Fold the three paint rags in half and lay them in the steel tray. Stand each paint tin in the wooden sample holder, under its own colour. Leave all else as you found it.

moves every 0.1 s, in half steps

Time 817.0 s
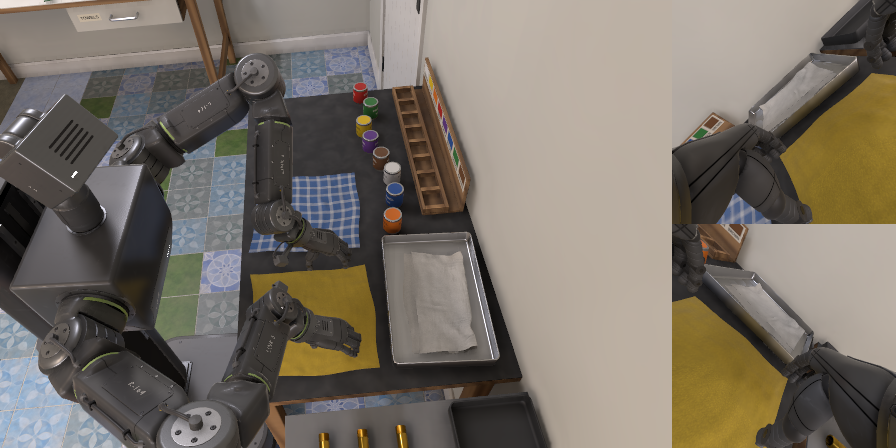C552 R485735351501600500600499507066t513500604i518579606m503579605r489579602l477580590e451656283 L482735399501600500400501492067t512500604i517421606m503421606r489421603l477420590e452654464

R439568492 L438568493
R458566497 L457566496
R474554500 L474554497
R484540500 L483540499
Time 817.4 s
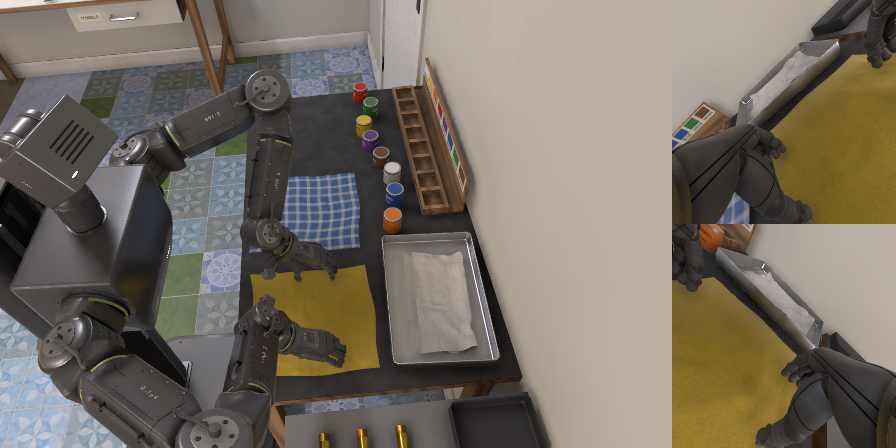C552 R479745351501600500600499507066t513500604i518579606m503579605r489579602l477580590e453664282 L475745398500600500400500492067t512500604i517421606m503421606r489421603l477420590e456661461

R490522500 L490522500
R494510501 L494510501
hold
hold
hold
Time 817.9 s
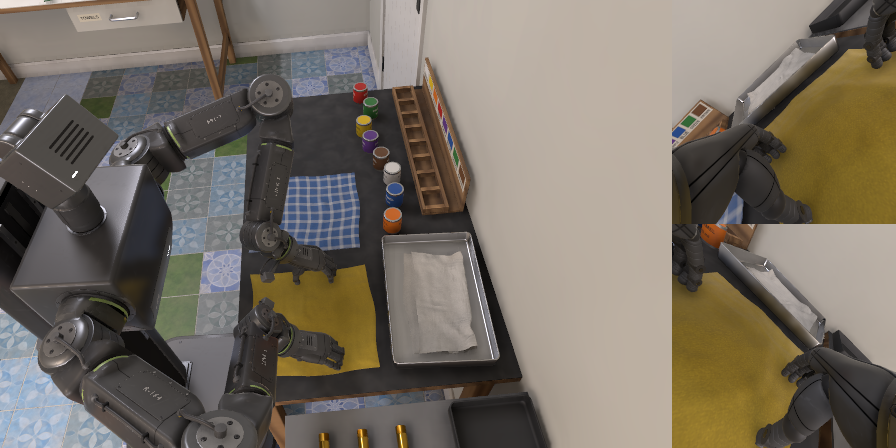C552 R478747351500600500600500507066t513500604i518579606m503579605r489579602l477580590e453666283 L475748398500600500400500492067t512500604i517421606m503421606r489421603l477420590e457664460

hold
hold
L499500502
R500500500
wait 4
R499502502 L500502500
R499504502 L500504500
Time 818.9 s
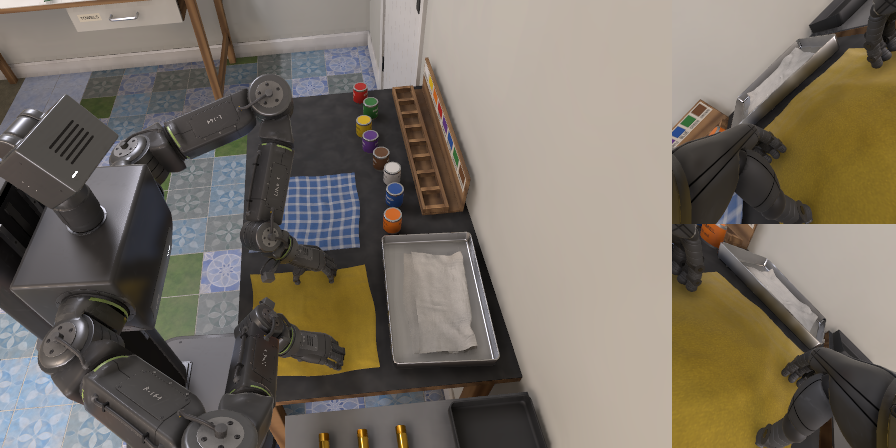C552 R478748351500600500600500507066t513500604i518579606m503579605r489579602l477580590e453666283 L475748398500600500400500492067t512500604i517421606m503421606r489421603l477420590e457664460

R499506502 L499506502
R497508500 L499506502
R497508500 L497508500
hold
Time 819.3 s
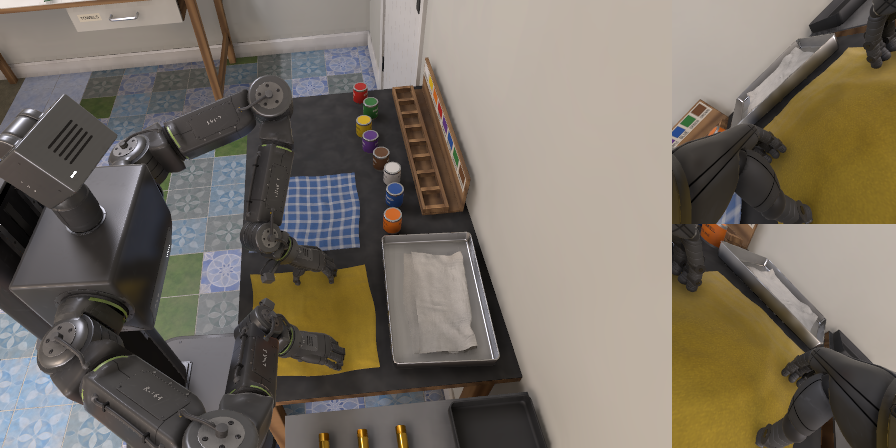C552 R478748351501600500600499507066t512500604i518579606m503579605r489579602l477580590e454667283 L475748398501600500400501492067t512500604i517421606m503421605r489421603l477420590e457665460

Rt500499500 L499506502
Ri500500499
hold
hold
R497504500m500501501
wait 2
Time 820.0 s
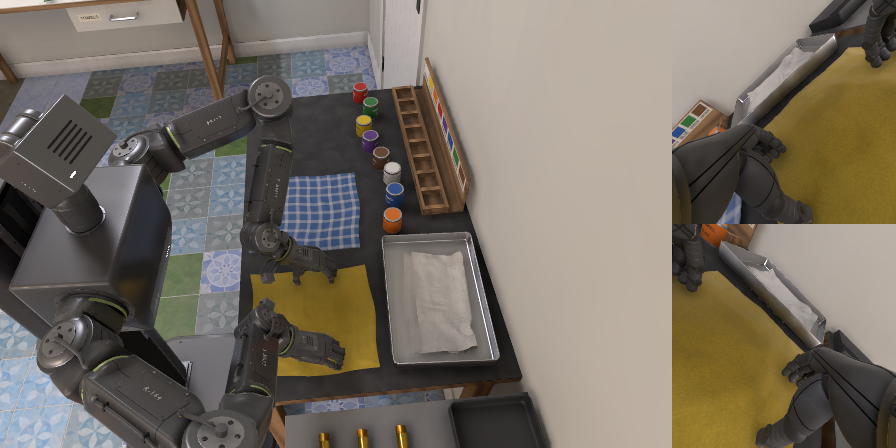C552 R478748351501600500600499507066t512500604i518579605m503579605r489579602l477580590e454667283 L475748398501600500400501492067t512500604i517421606m503421605r489421603l477420590e457665460

Rt500503500i500495500m500497500r500498500l500498501 Lt500496501i500501500m500503501r500502500l500508502
Rt500505500i500493500m500495500r500495500l500496502 Lt500494500i500503499m500506500r500504500l500511502
R498506499i500493500
Rt500506500i500493500r500495500l500496501 Li500504500r500504500l500506500
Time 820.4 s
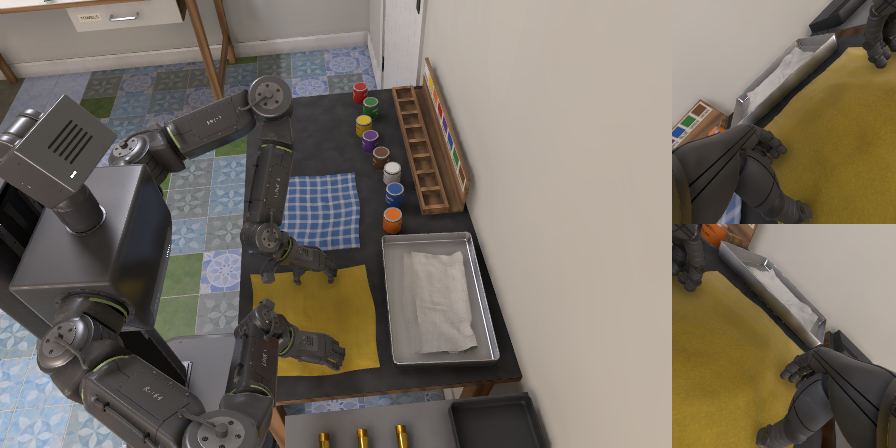C552 R478748351501600500600499508062t512500604i518572605m503579605r489575602l477576591e454667283 L475748398501600500400501492064t512499604i517424605m503421605r489424603l477430592e457665460

Rt500507500i500494500m500494500r500495500l500494501 Lt500493500i500506500m500501500r500504500l500505500
R497506500i500494501r500495500 Li500506501r500504500l500506500
Ri500495501m500499501r500495500l500495500 Lt500493501i500505500m500501501r500504500l500506500
Rt500502500r500495500l500496500 Lt500493500i500505500r500505500l500506500
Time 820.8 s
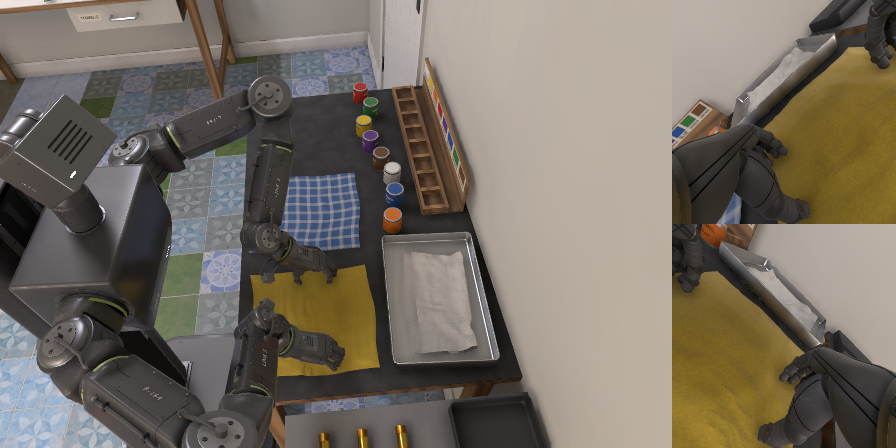C552 R478748351501600500600499507056t512504604i518569606m503576605r489569602l477569592e454667283 L475748398501600500400501492060t512497604i517427605m504421605r489429603l477438592e457665460

R497506500i500495500r500495500 L500506500r500505500l500505500
Ri500496500r500495500l500496500 Lt500494500i500505500m500501500r500505500l500505500
Rr500495500 Lt500494500i500505500r500505500l500505500
Ri500495500r500495500l500497500 Lt500493500r500505500l500505500
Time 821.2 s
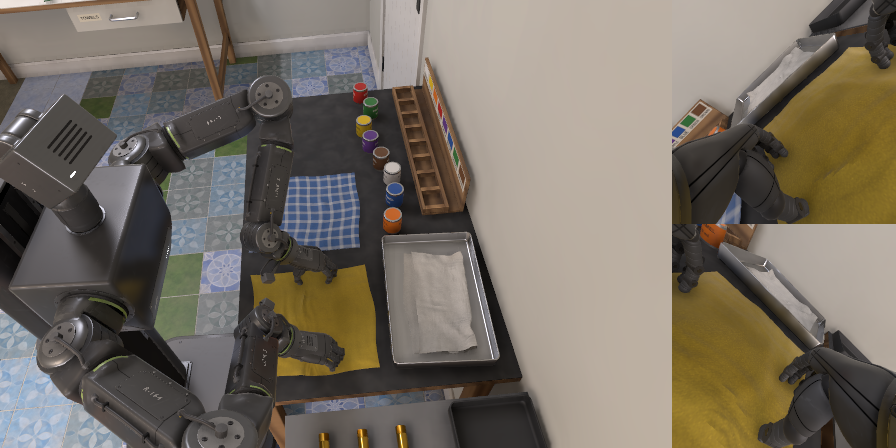C552 R478748351502600500600498507056t512503604i518569606m503576605r489563602l477565592e454667283 L475748398501600500400501492057t512495604i517430605m503421605r489435603l477444592e457665460

Rr500495500l500497500 Lt500498500r500506500l500505500
Rr500495500l500497500 Lr500506500l500505500
Rm500502500r500495500l500496500 Lr500506500l500505500
Rr500495500l500496500 Li501505500r500506500l500505500
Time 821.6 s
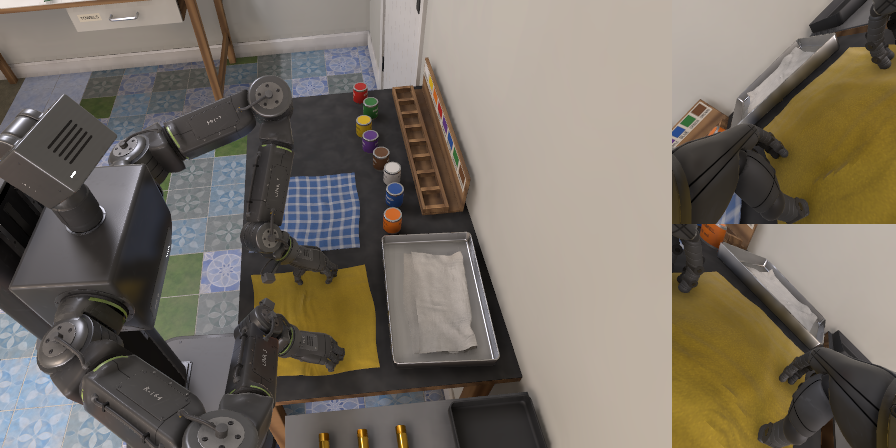C552 R478748351502600500600498507056t512503604i518569606m503576605r489557602l477561592e454667283 L475748398501600500400501492057t512495604i517430605m503422605r489443603l477450592e457665460

Rt500504501i500500499m500499500r500500501l500503500 Lt501491500i500504500m500503501r500495500l499495501
Rt501520499i500491499m500495500r500511500l500508500 L497504500t502473497i500513499m500508501r500488500l500479500
Rt503537493i500482497m500490499 L497506500t504458489i500521496m500512499
Rt505548485i499477495m501486498 Lt505456483i500524494m500517498r500496499l501489499
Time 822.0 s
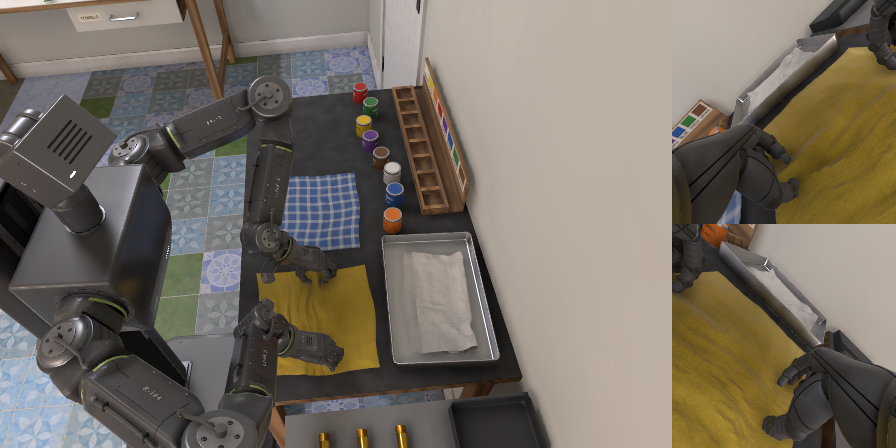C552 R478748351501600500600499507030t513522603i518556604m503572605r489565602l477567592e454667283 L475748398501600500400501492018t514466599i517446603m503424605r489433603l476432592e457665460

Rt505544483i499480494m501483498r500498499l500497500 Lt504469485i500519494m500521497r500506499l501504499
Ri499484494m500482497r500491500l500491500 Lt502485493i500515496m500520498r500509500l500509500
Rt502514493i500484494m500483497r500489500l500489500 Li499517494m500516498r500509500l500509500
Rt502514493i500482494m500486498r500491500l500491500 Lt501486492i498520493m500509499r500508500l500508500
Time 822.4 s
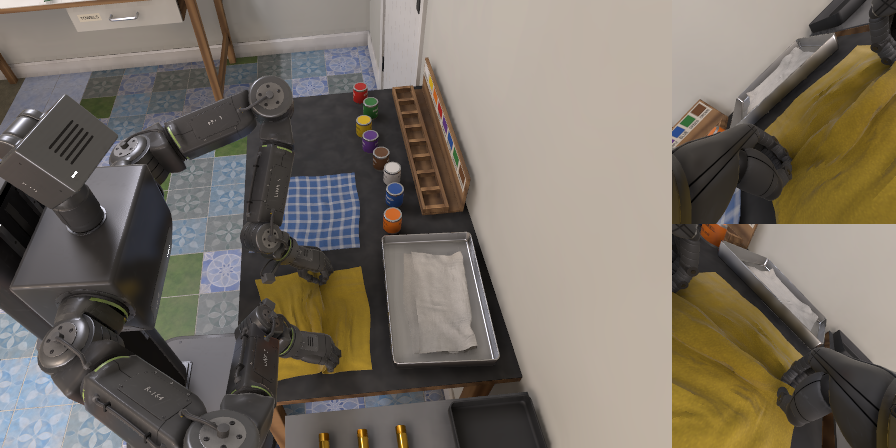C552 R478749351501600500600499507000t515544596i517552603m503555602r489557602l477558592e454668283 L475749398501600500400501492000t516456596i517447604m503446602r489442602l477441592e457665460

R497506500t503515492i500480493m500492500r500493500l500493500 Lt501484490i498521492m500506499r500507500l500507500
Rt502516490i500478491m500493499r500495500l500495500 L499506502t503484490i501522492m500504500r500506500l500505500
Rt503518489i500477491m500492498r500495500l500495500 Lt504482489i502523491m500504500r500505500l500504500
Rt504519488i501477490r500496500 Lt501481488i496523490m500503500r500504500l500504500
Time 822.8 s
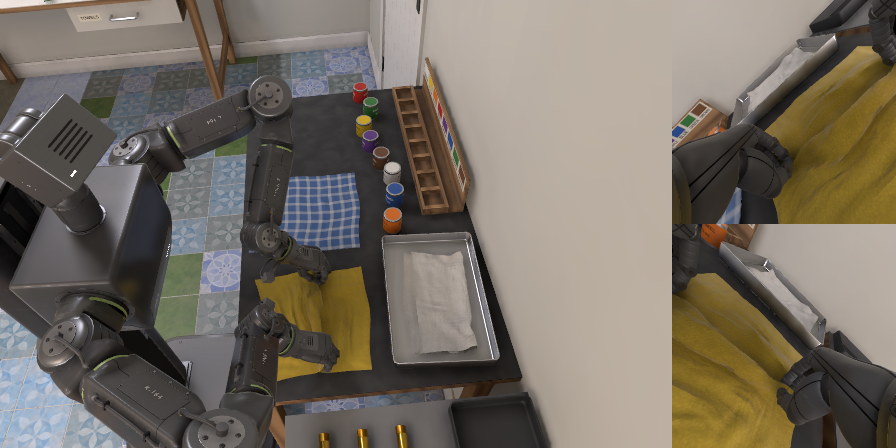C552 R479748351501600500600499507000t515543598i517551605m503552603r489550602l476551592e454668283 L475748398501600500400501492000t516455597i518448605m503451602r489450602l477448592e457665460

Ri501476490m501492498r500497500l500497500 Lt501480487i497525489m500504499r500504500l500504500
R496508502t502520487i499475489m501492497r500497500l500497499 Lt502480486i498526489l500503500
Ri498475489m501492497 Lt502479485m501503499r500503500l500503500
Rt503521486i499474489m501492497r500498500l500498500 L499508502t502479485i498527488
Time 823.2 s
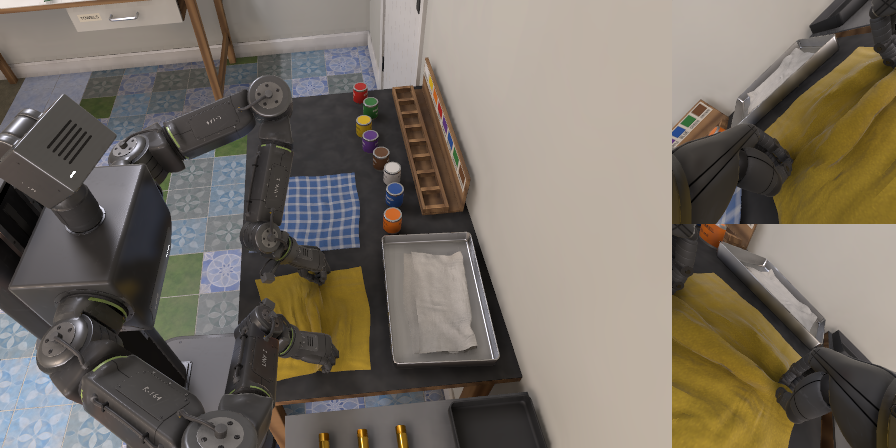C552 R479748351502600500600498507000t515543598i517551605m503551604r489547602l476548591e453667283 L475748398501600500400501492000t516454598i518449606m504455601r489453602l477452592e457665460

Ri499474488r500498500 L499506502t502478485m500502500r500502500l500502500
R496506502t503522485m500491497l500498500 Li498528487m500502500r500502500l500502500
Rt503523484i499474487m500491496r500498500 Lr500502500
Lt504479485i498527487m500503500r500502500l500502500
R499500502500500500500i498473487m501491496 L499500502500500500500t499510507i500507499m500498504r500505500l500505500
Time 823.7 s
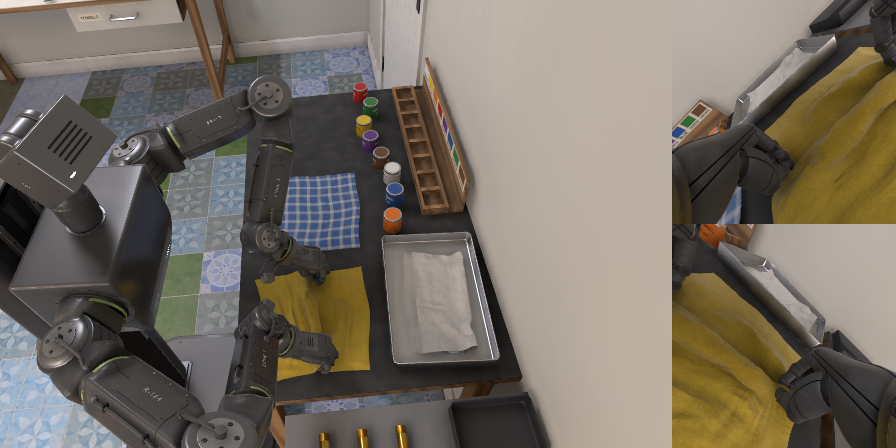C552 R479748351501600500600499507000t515543599i517550606m503550604r489544602l476546592e453667283 L475748398501600500400501492000t513452598i518451606m504456601r489456602l476454592e457665461

Li500508499r500505500l500505500
Rt503524484l501499500 Lt499508505i499508498m500500502r500505500l501505500
R499500502r500499500 Lt500503502i499510497m500503501
Rm500491496
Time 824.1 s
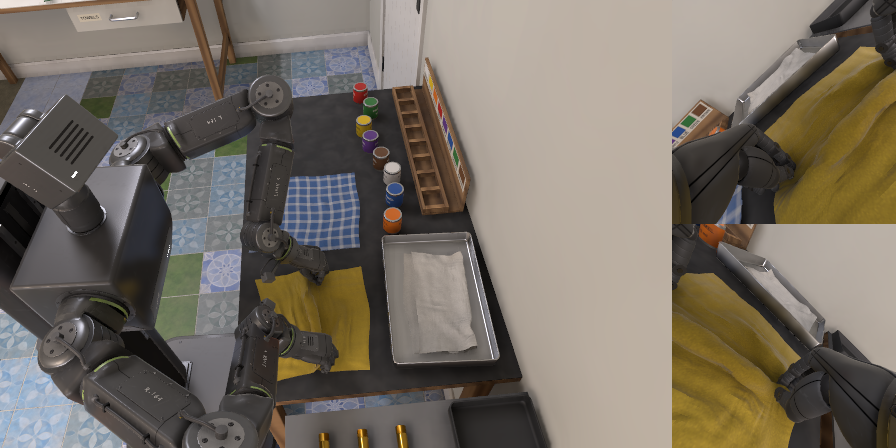C552 R479748351502600500600498507000t516543599i518550606m504549604r489544602l477545592e453667282 L475748398501600500400501492000t513459604i519453607m504456605r489461603l477460592e457665461

Ri497472487l500499500 Lm500504501
Lt500499500m500504500
Rt502525483m501491496r500499500 Lt502485493i498514495m500505497
Rt502526482i497471486l500499500 Lt504470482i497522490m501509494
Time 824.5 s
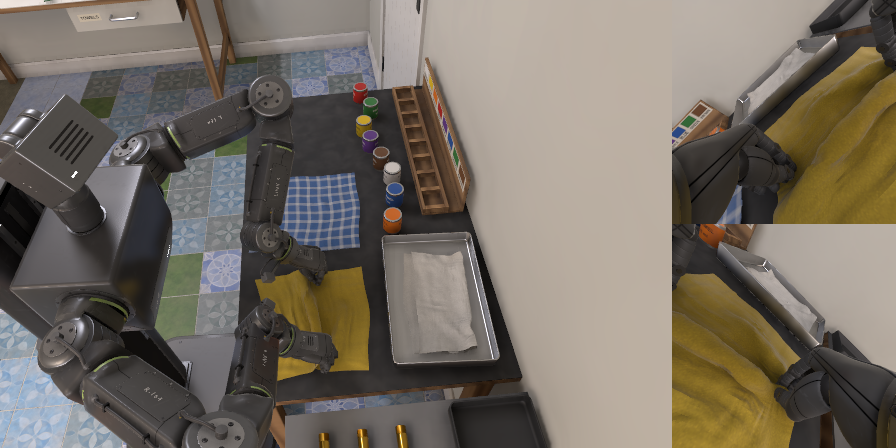C552 R479748351501600500600498507000t516542600i519550607m503548604r489543602l477545592e453667283 L475748398501600500400501492000t513459604i519455606m503459606r489462602l477460592e457665461

Lt507461473i495528485m501513492
Rr500499500l500499500
Rm500491495 Li496525486
hold
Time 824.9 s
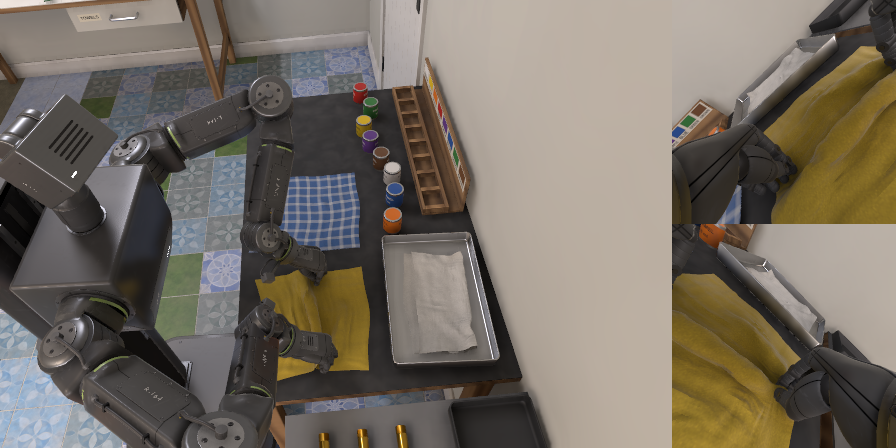C552 R479748351501600500600499507000t516542600i518550607m503547604r489542602l477543592e453667283 L475748398501600500400501492000t512453602i519458606m504460605r489462602l477460592e457665460

Lm501512493
Rt503527481i497470485
Rm501492496
hold
Rl500499500 Lt508469476
Rr500499500 Lt508470477
L500494500t506479486i497516492m501503497r499494501l497495501
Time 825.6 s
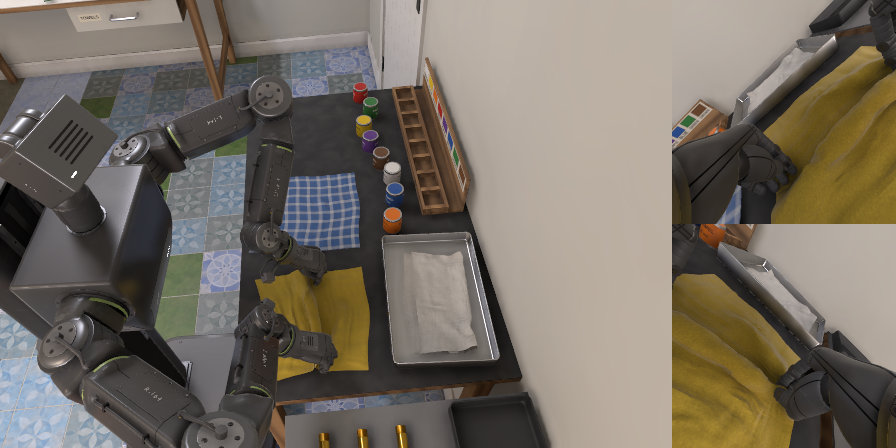C552 R479748351501600500600498507000t516542600i518550607m503547604r489541602l477543592e453667282 L475748398501600500400501492000t511450601i518459605m503461604r489462602l477460592e457665460

L498484499501500498500t503508502i500492501m500483503r498478503l495481503
L498476499t501541506i501468502m500461503r498465502l498464499e497480497
L497474500t500553504i500466501m500464502r499467499l501467497e495470496
L496476499t501549503i499469499m500475499r501480498l503478495e496466492
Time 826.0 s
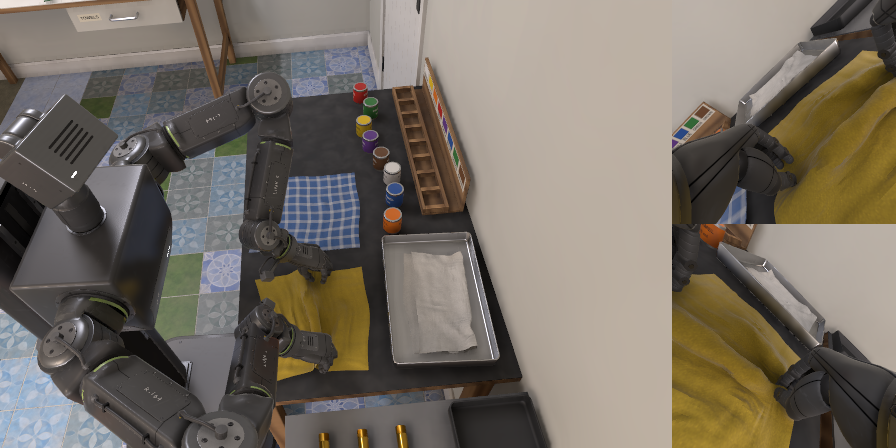C552 R479748351501600500600498507000t516542600i518550607m503547604r489541602l477542592e453667282 L475745398501600500400501492033t512478606i520434608m503431608r487431605l473429593e456662460

L496480499i498484497m501488497r503489498l502489496e496466489
L496486499r502493498l502495498e498474490
Le498484493
Li500499500m500498500
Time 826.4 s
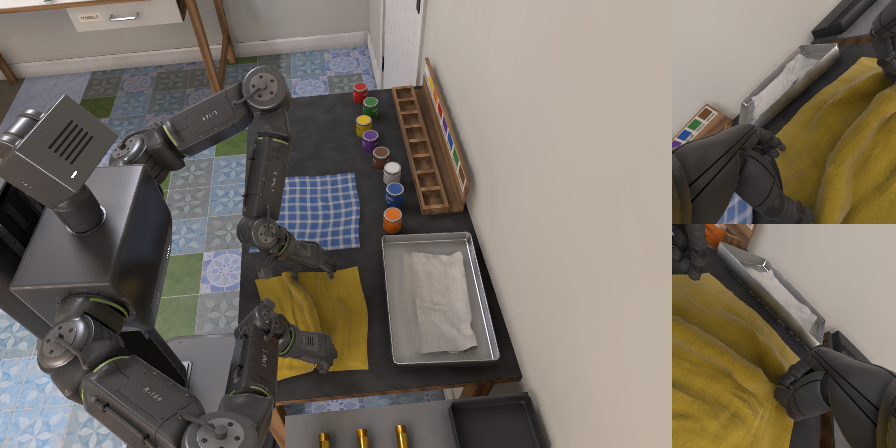C552 R479748351502600500600498507000t516542600i518550607m503547604r489541602l477542592e453667282 L474743397501600500400501492071t512502604i518419605m504419605r489419602l476418589e456658459

L497498500
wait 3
L498500499
L498502499
L498504499
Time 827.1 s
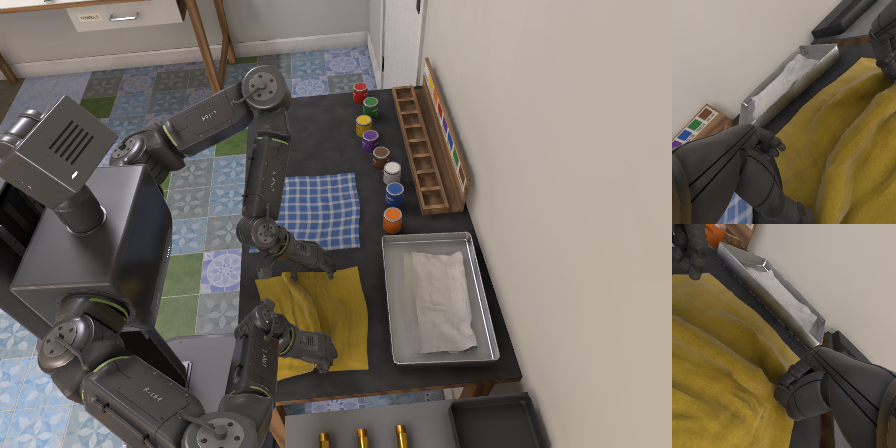C552 R479748351501600500600498507000t516542600i518550607m503547604r489541602l477542592e453667282 L474743397501600500400501492072t512503604i518418605m503418605r489418602l477418589e456657458

L497506500
L497508500
L499512502
L499514502
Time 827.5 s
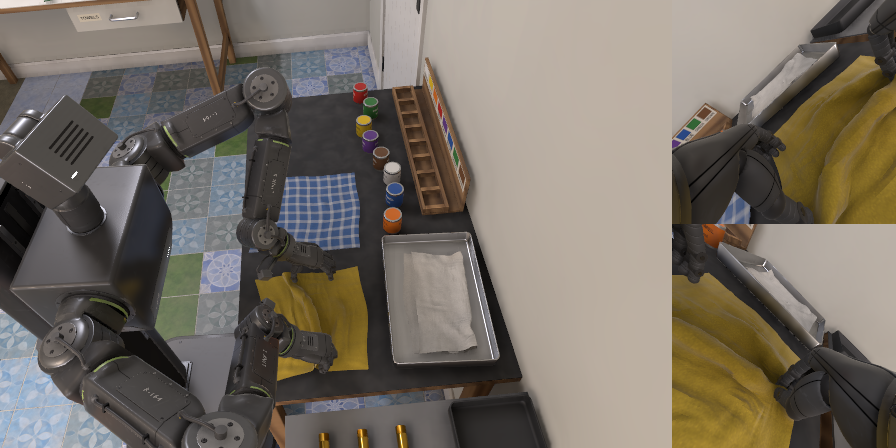C552 R479748351501600500600498507000t516542600i518550607m503547604r489541602l477542592e453667282 L474744397501600500400501492072t512503604i518418605m503418605r489418602l477418589e456658458

L500514500
L498514499
L497514500
L499512502
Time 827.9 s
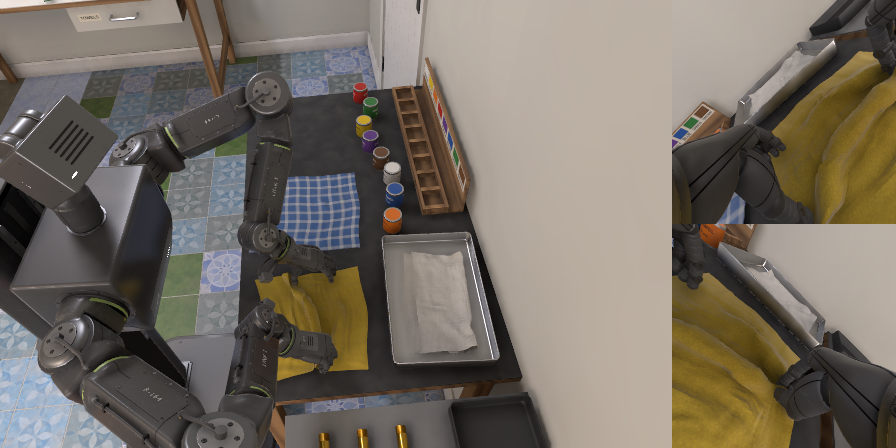C552 R479748351501600500600498507000t516542600i518550607m503547604r489541602l477542592e453667282 L474746397501600500400501492072t512503604i518418605m503418605r489418602l477418589e457660458

L499508502
hold
hold
hold
hold
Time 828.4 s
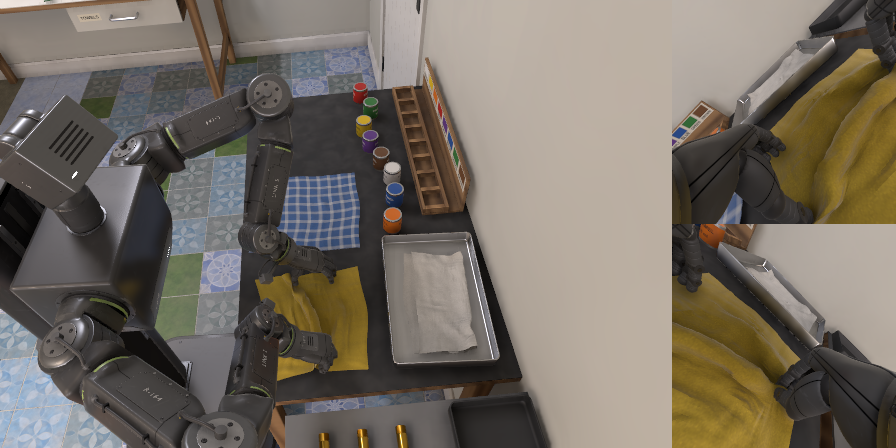C552 R479748351502600500600498507000t516542600i518550607m503547604r489541602l477542592e453667282 L474748397501600500400501492072t512503604i518418605m503418605r489418602l477418589e457661458

L499504502
L499506502
L500508500
L498508499
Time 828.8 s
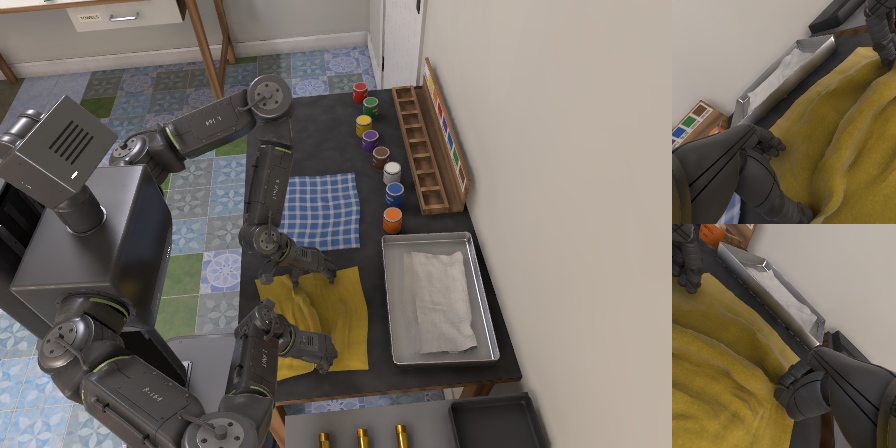C552 R479748351502600500600498507000t516542600i518550607m503547604r489541602l477542592e453667282 L474748397501600500400501492072t512503604i518418605m503418605r489418602l477418589e457662457

L498508499
hold
L499508502
L499506502
Lt501500501
hold
Lt501500501m501500501
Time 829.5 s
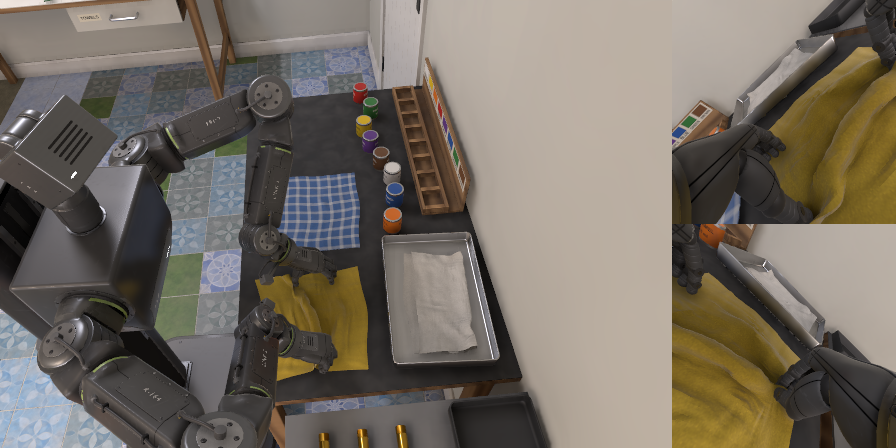C552 R479748351502600500600498507000t516542600i518550607m503547604r489541602l477542592e453667282 L474748397501600500400501492072t512503604i518418605m503418605r489418602l477418589e457662457

hold
L497506500500500497500
Lt501501500
Lm501499500
Li500502501m501500500r500503500l500502501
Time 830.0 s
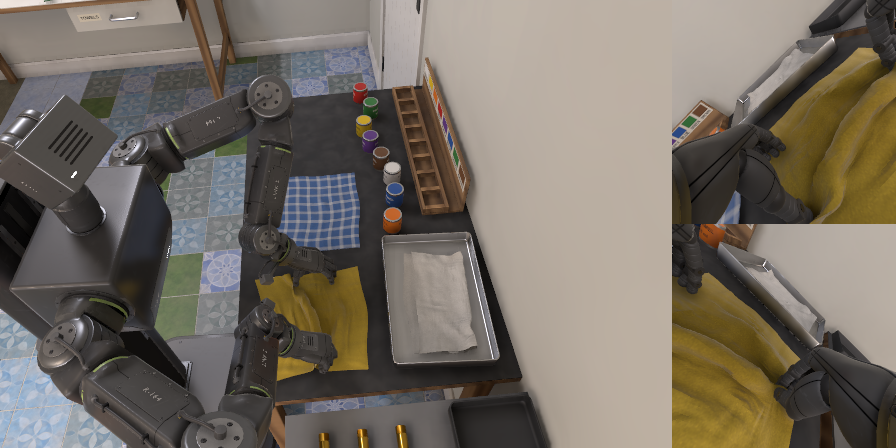C552 R479748351502600500600498507000t516542600i518550607m503547604r489541602l477542592e453667282 L474748397502600500400502492072t512503605i518418605m503419606r489418602l477418589e457662457

Lt501495501i500505501m500501500r500506500l500505502
Lt501490501i500507501m500503500
L502506501t501485502i500508501m500504500
L506506502t501486501i500505500
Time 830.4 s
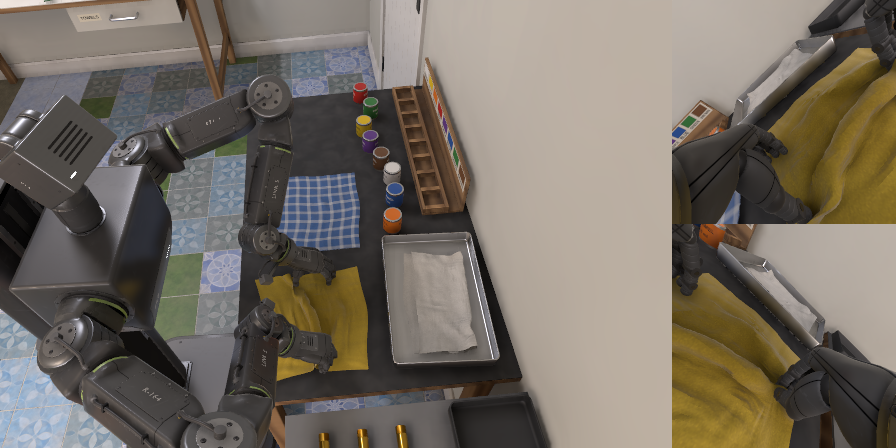C552 R479748351502600500600498507000t516543600i519550607m503547604r489541602l477542592e453667282 L474748397501600500400501492066t512501605i518426607m503420605r489423602l477423591e457662458

L512504504t501489501i500502500r500501500
L516504505t501492501
L523504506t501494501i500498500r500502500l500501501
L526504506t501496500m500499500
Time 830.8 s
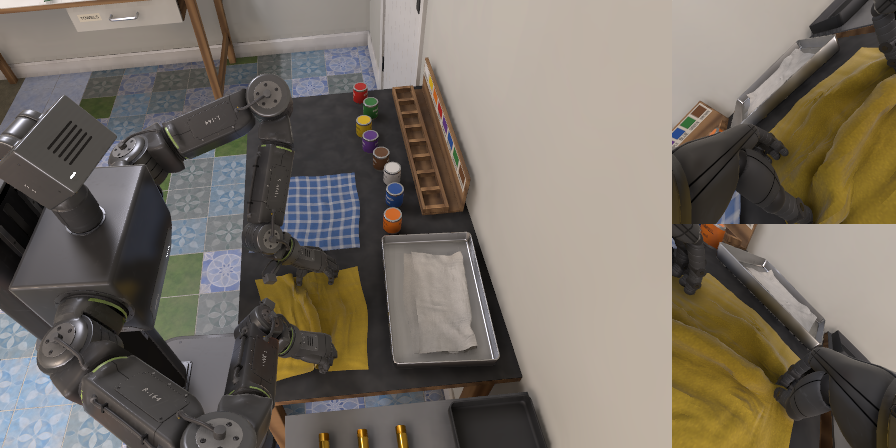C552 R479748351502600500600498507000t516543600i519550607m503547604r489541602l477542592e453667283 L476748398501600500400501492064t512502605i518428606m504424605r489425602l476423591e457662458

L526504506t501497500i500496499
L525504507t501497500i500496499
L523502506r500501500l500500499
L521502506r500502500
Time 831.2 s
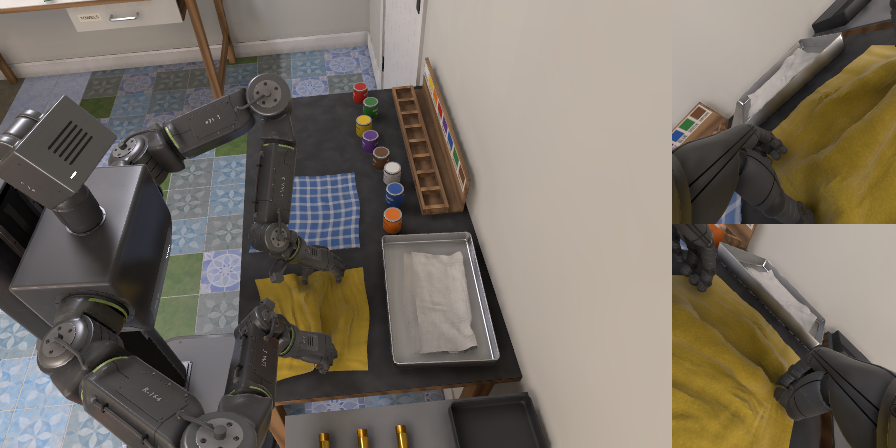C552 R479748351502600500600498507000t516543600i519550607m503547604r489541602l477542592e453667283 L480748398502600500400502493067t513504604i518424605m504425605r489426602l477426592e457662459

L516502505l500500499
L513504503t500496500
hold
Ll499498499
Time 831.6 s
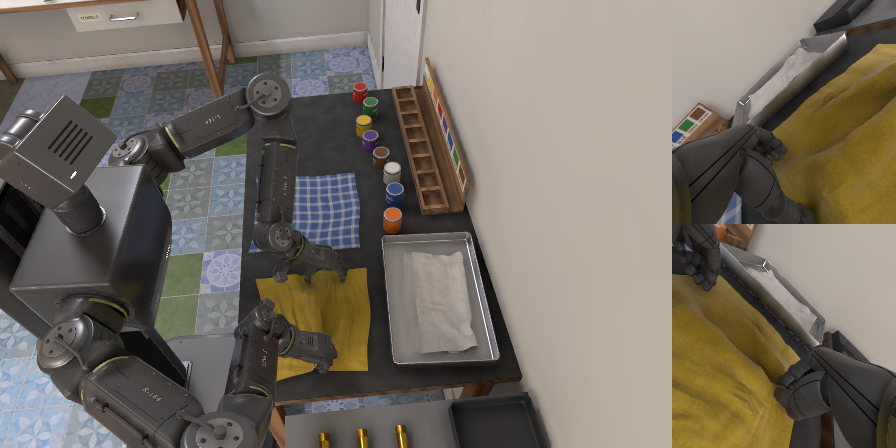C552 R479748351502600500600498507000t516543600i519550607m503547604r489541602l477542592e453667282 L482748398502600500400502492067t513505604i518424605m504426605r489428602l478430593e457662459

Lt500495501i500501500m500497500r500502500l499499499
Lm500497500
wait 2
L500492503
L500482503
L497472500
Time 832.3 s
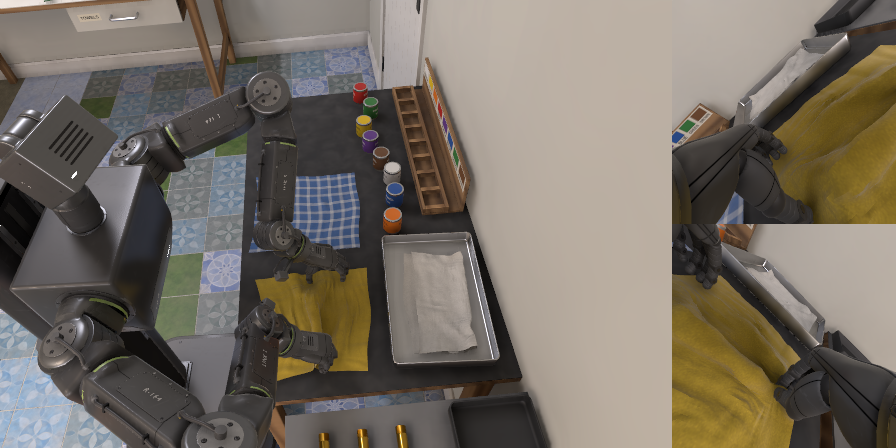C552 R479748351501600500600499507000t516542600i518550607m503547604r489541602l477542592e453667282 L482747399502600500400502492064t513501605i518424605m504423605r489429602l478430593e456662460

L491466498t500502500i500494500m500495501r500489500l500491497
L483470496
L485478496m500496500r500491500
L488490498l499494498
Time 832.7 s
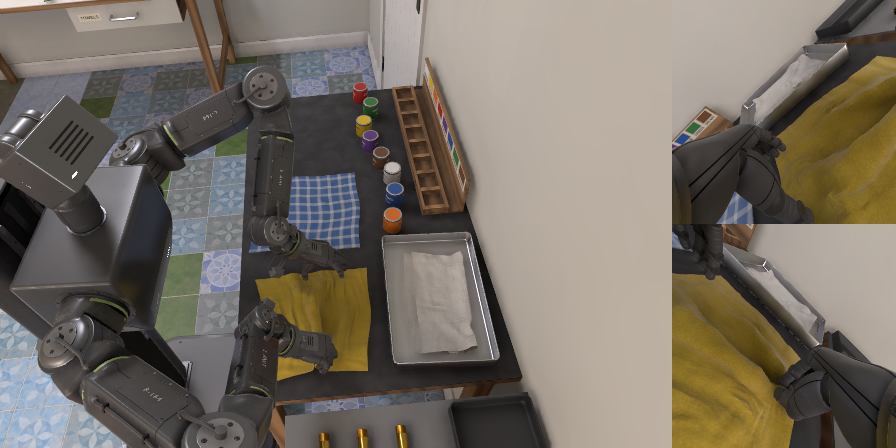C552 R479748351501600500600498507000t516543600i519550607m503547604r489541602l477542592e453667282 L480743398502600500400502492072t513503605i518419605m504419605r489418602l478424591e455659460

Ll499494498
Ll499494498
R499500502
hold
hold
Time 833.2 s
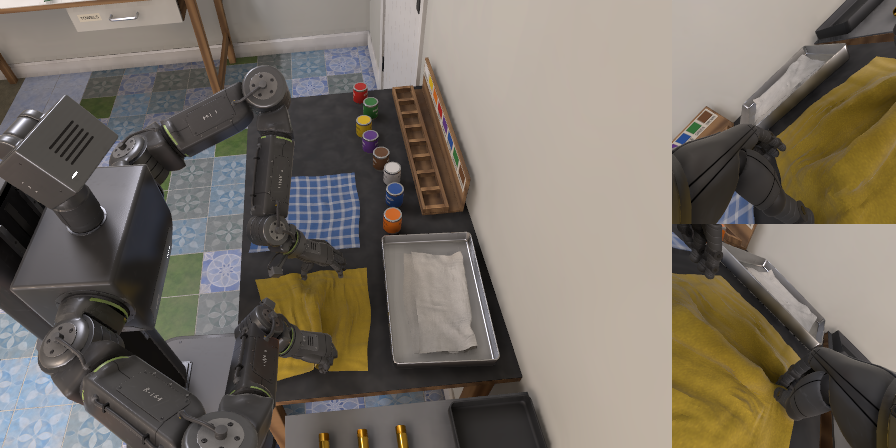C552 R479748351501600500600499507000t516543600i519550607m503547604r489541602l477542592e453667283 L480743398502600500400502492072t513503605i518419605m504418605r489418602l477417589e455659461

Rm501491496
hold
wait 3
L500502500
L500506500
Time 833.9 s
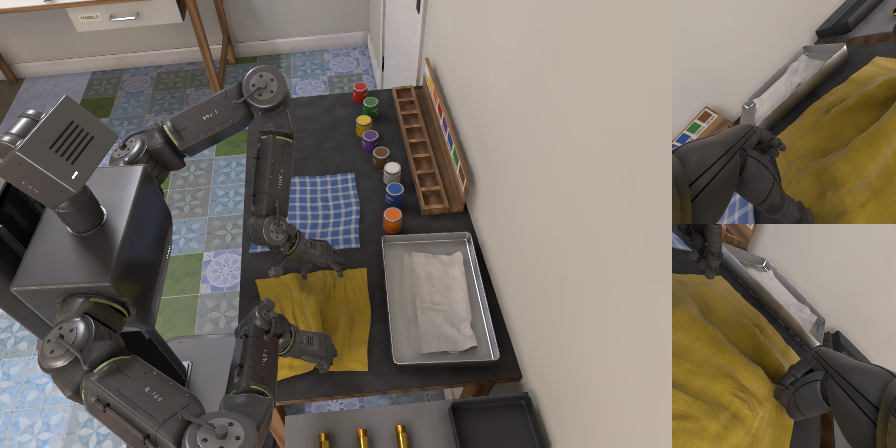C552 R479748351501600500600499507000t517542600i519550607m504547604r489541602l477542592e453667283 L480743398502600500400502492072t513503605i518419605m504418605r489418602l477417589e455659460

L499508502
L497508500
L497508500
L499508502
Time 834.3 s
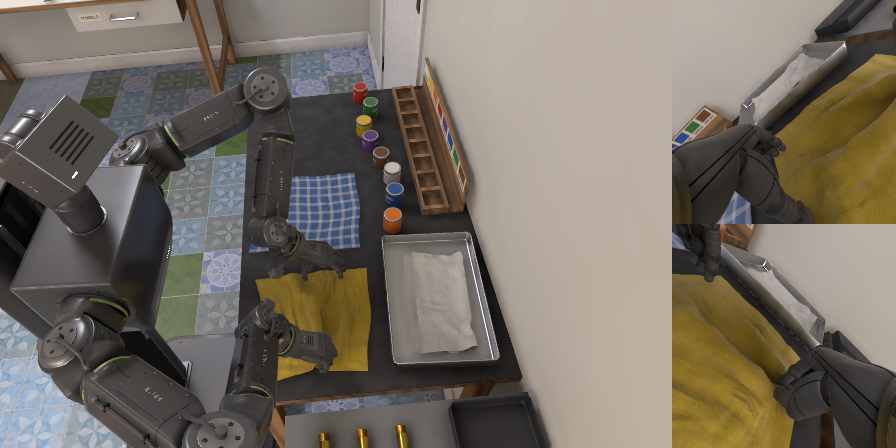C552 R479748351501600500600499507000t517542600i519550607m504547604r489541602l477542592e453667283 L480744398502600500400502492072t513503605i518419605m504418605r489418602l477417589e456660460

L500510500
L500510500
L498508499
L497508500
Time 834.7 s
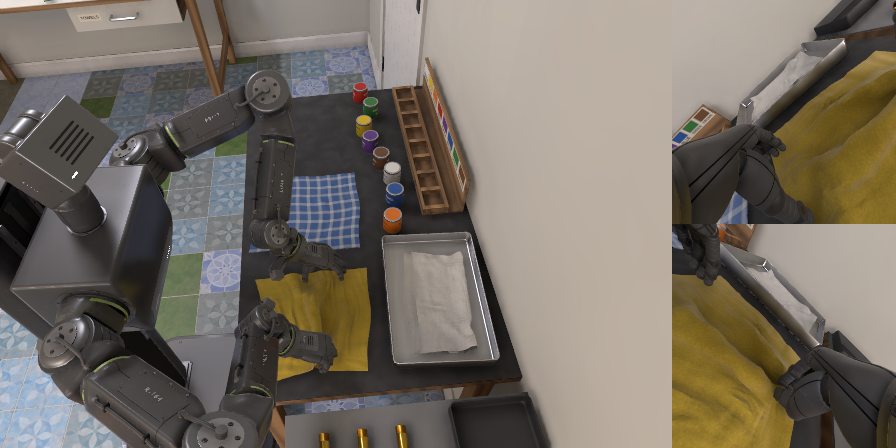C552 R479748351501600500600499507000t517542600i519550607m504547604r489541602l477542592e453667283 L480746398502600500400502492072t513503605i518419605m504418605r489418602l477417589e456661460

hold
hold
hold
hold
L497492500
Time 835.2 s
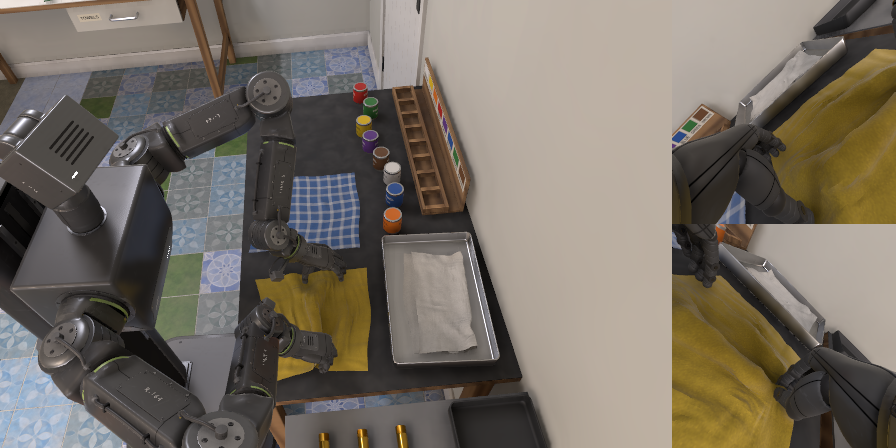C552 R479748351501600500600499507000t517542600i519550607m505547604r489541602l477542592e453667283 L480746398502600500400502492072t513503605i518419605m504418605r489418602l477417589e456662460

L493484499
L487480497
L481482495
L477490494
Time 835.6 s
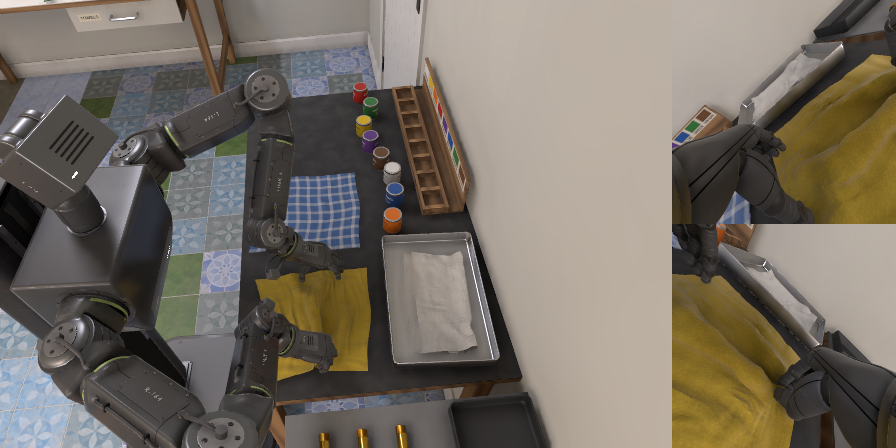C552 R479748351501600500600499507000t517542600i519550607m504547604r489541602l477542592e453667283 L478744398502600500400502492072t513503605i518419605m504418605r489418602l477417589e456660460

L475498493
L479508494
L485516496
L491520498
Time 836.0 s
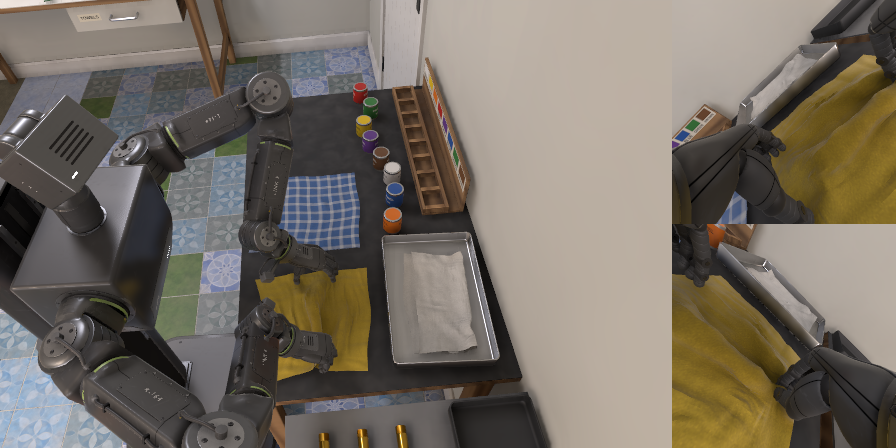C552 R479748351501600500600499507000t517542600i519550607m505547604r489541602l477542592e453667283 L475745396502600500400502492072t513503605i518419605m504418605r489418602l477417589e457661459

L496520499
L497514500
Le502500494
hold
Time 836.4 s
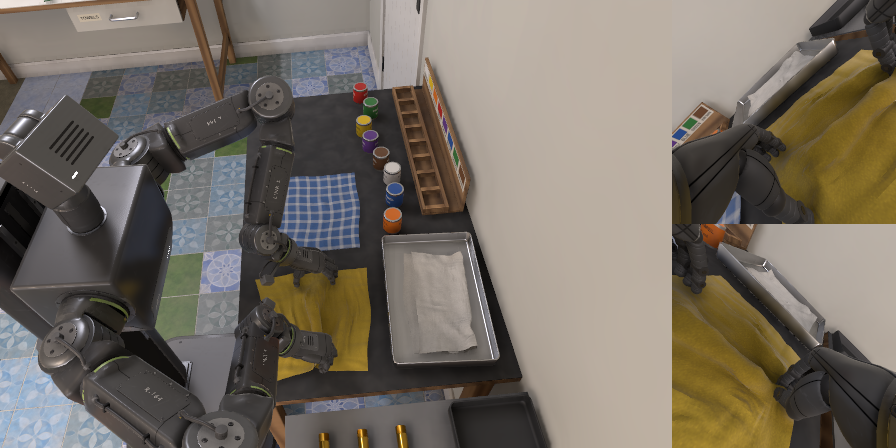C552 R479748351501600500600499507000t517542600i519550607m505547604r489541602l477542592e453667283 L475747396502600500400502492072t513503605i518419605m504418605r489418602l477417589e457663458

hold
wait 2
L500500500
L500502500
L500504500
